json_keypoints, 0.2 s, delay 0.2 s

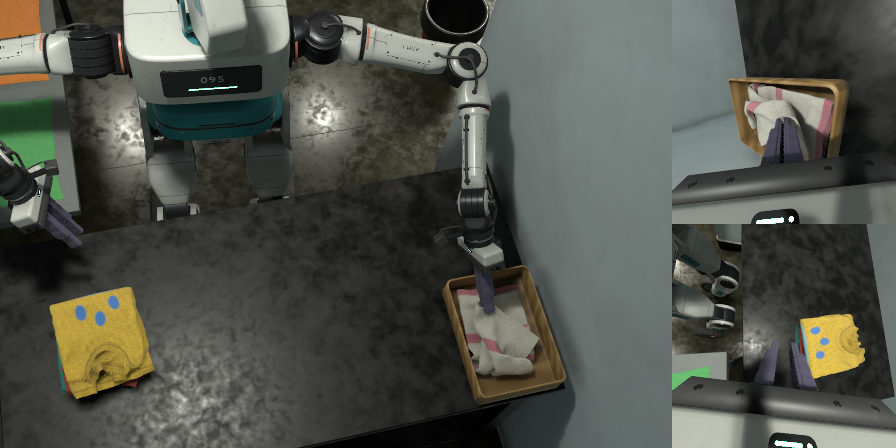R 372 -315 171, 21 41 -89, 98 -9 19, 21. L 582 565 66, 64 16 -76, -73 -18 -66, 3. Base. Camera 1182 7 1882, -41 12 -90, 13 99 7
{"right": {"points": [347.6, -364.4, 277.7, 352.4, -313.6, 167.2, 392.5, -317.3, 174.8]}, "left": {"points": [505.9, 546.0, 157.1, 573.8, 563.1, 59.0, 590.4, 567.3, 73.9]}, "base": [0.0, 0.0, 0.000]}

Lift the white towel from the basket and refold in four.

{"right": {"points": [347.6, -364.5, 277.7, 352.4, -313.7, 167.2, 392.5, -317.4, 174.9]}, "left": {"points": [502.0, 529.7, 162.7, 561.4, 554.4, 60.9, 576.6, 560.7, 73.4]}, "base": [-0.1, 0.0, 0.000]}
